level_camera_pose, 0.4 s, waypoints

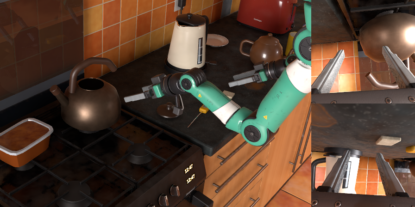R 365 876 1645, -78 52 34, -40 0 -91, 54. L -6 801 1370, -66 54 52, -62 0 -79, 80. Base. Camera 920, 4 52 85, 100 -7 0
R591719661422552534460500409054 L499700593434554552438500421080 B500500500

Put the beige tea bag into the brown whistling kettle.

R591720657424555535459500409054
